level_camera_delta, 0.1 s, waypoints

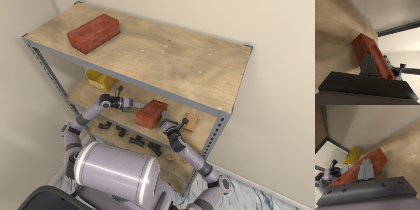R 28 843 557, -28 18 94, 76 64 11, 0. L -97 852 616, 88 45 16, 47 -78 -42, 0. Camera 2004, -1 81 59, 100 1 0

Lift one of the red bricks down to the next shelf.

R433516536502491504500 L464516532498499495500
